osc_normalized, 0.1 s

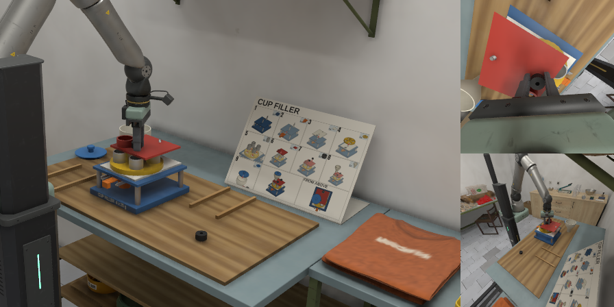R -26 -448 973, -1 0 -100, -57 82 0, 28. Base. Camera -1266 688 1590, 58 -73 -35, -77 -64 5

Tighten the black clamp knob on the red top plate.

[-0.001, 0.006, 0.000, 0.000, -0.001, -0.336, 1.00, 0.000, 0.000, 0.000]
